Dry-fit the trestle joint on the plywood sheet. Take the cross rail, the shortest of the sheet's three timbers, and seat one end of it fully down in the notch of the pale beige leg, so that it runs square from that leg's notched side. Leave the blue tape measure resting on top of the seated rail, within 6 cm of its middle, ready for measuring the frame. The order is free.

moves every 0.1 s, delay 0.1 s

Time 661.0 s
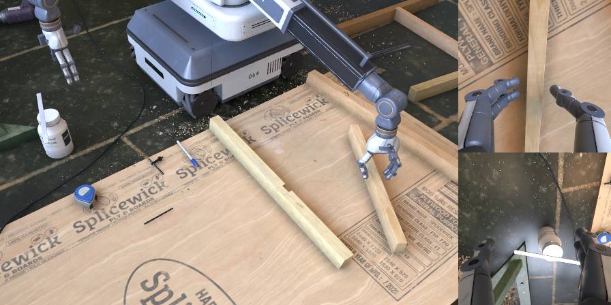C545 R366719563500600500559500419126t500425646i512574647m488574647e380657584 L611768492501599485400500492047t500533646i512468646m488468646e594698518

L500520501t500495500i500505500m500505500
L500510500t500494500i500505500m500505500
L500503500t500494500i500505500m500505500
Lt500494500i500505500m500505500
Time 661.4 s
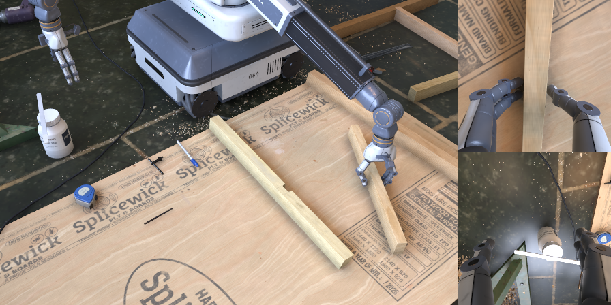C545 R366719563500600500559500419126t500425646i512574647m488574647e380657584 L611775492501599485400500492035t500526646i512474646m488474646e594705518

Lt500494500i500505500m500505500
Lt500494500i500505500m500505500
Lt500499500i500505500m500505500
Lt500493498i500504499m500504499
Lt500481492i500513495m500513495
Lt500470485i500521491m500521491
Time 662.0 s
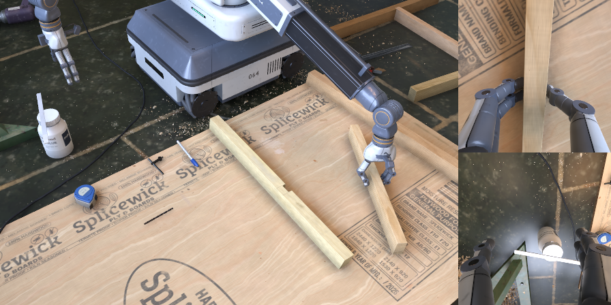C545 R366719563500600500559500419126t500425646i512574647m488574647e380657584 L611776492501599485400500492023t500520646i512480646m488480646e594705518

Lt500468482i500524490m500524490
Lt500468483i500524490m500524490
L500493500
L500485500
L500472500499502500500
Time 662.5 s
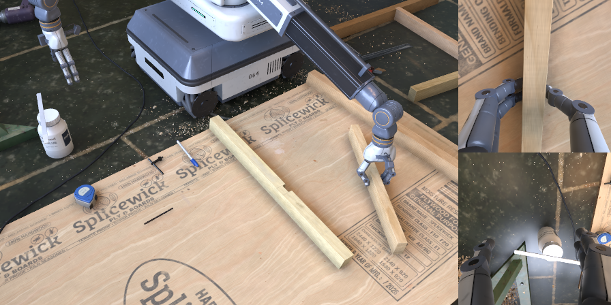C545 R366719563500600500559500419126t500425646i512574647m488574647e380657584 L611775492501599485400500492022t500519645i512480646m488480646e594705518

L500461500499504499500
L499455502500509498500
L496460505500514496500
L493468508499518496500
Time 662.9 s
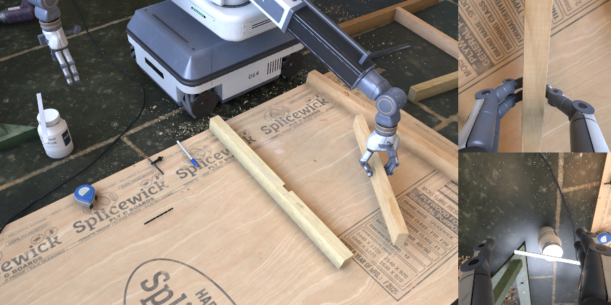C545 R366719563500600500559500419126t500425646i512574647m488574647e381657584 L611763492502599484400501498022t500519645i512480646m488480646e593694519

L489476512499519496500
L488482514499520495500
L486488516499520495500
L486492517498519496500
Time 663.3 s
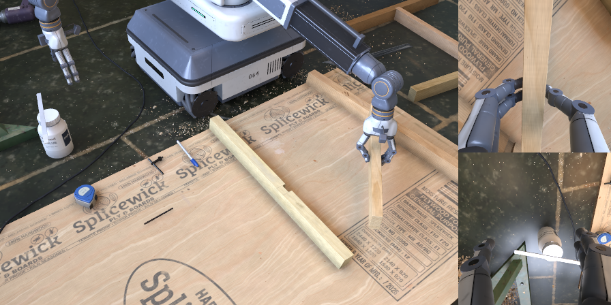C545 R366719563500600500559500419126t500425646i512574647m488574647e380657584 L606753497504598482404509527022t500519645i512480646m488480646e586685526

L485495517498519496500
L485497517497519496500
L485498517497519496500
L485498519497519496500
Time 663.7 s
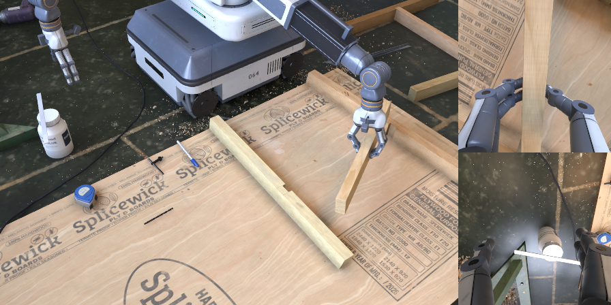C545 R366719563500600500559500419126t500425646i512574647m488574647e380657584 L600752504504597478415515551022t500519645i512480646m488480646e580685535

L484499520497519497500
L483501521497519497500
L483503520497518497500
L485506518497514498500
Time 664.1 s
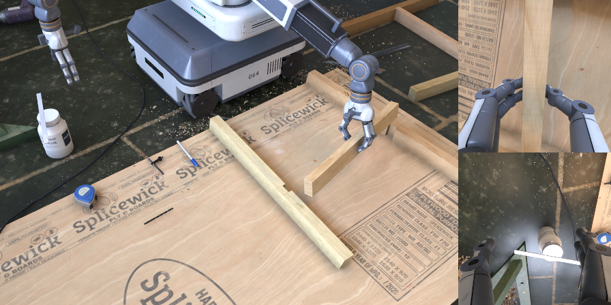C545 R366719563500600500559500419126t500425646i512574647m488574647e380657584 L595752510502596473430521569022t500519645i512480646m488480646e576685543

L489510513498510499500
L495509507
L497504503500502500500
hold
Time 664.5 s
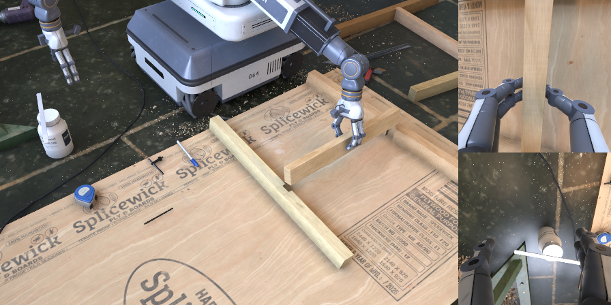C545 R366719563500600500559500419126t500425646i512574647m488574647e380657584 L590757516500595470442524578022t500519645i512480646m488480646e572689549

L500497500
hold
hold
hold
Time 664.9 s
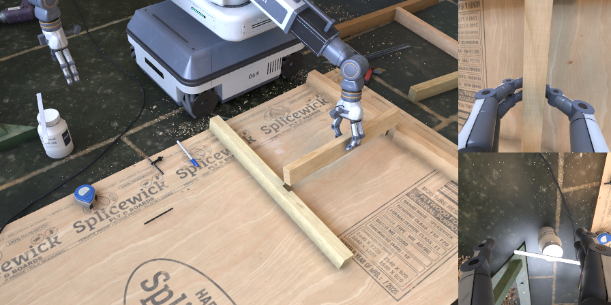C545 R366719563500600500559500419126t500425646i512574647m488574647e380657584 L590757516500595470442524578022t500519645i512480646m488480646e573689549

L501500500498500500500
L501504499
L501506499498500500500
L500505500
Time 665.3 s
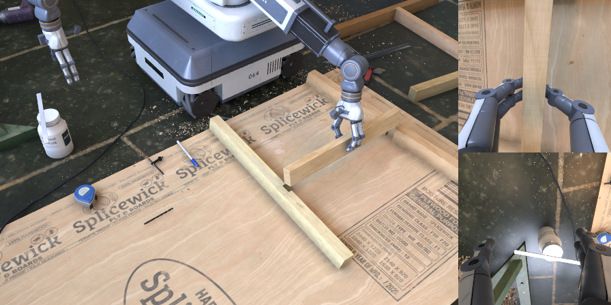C545 R366719563500600500559500419126t500425646i512574647m488574647e380657584 L590758516500595469442525578022t500519645i512480646m488480646e573690550

L500503501
L500501501
L502500501
L503500502
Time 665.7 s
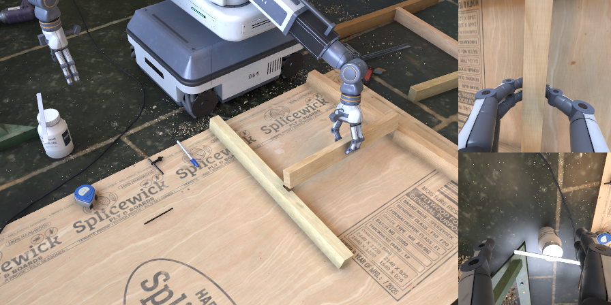C545 R366719563500600500559500419126t500425646i512574647m488574647e380657584 L590761515500595468442526577022t500519645i512480646m488480646e573693550

L503500502500500499500
L501500501
L500500501501500499500
L499501500501500499500
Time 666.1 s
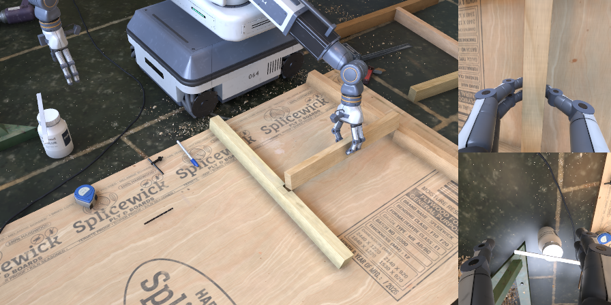C545 R366719563500600500559500419126t500425646i512574647m488574647e380657584 L591762516501595468442526577022t500519645i512480646m488480646e573694550

L497500501501500499500
L496499502
L495499504
L496498504
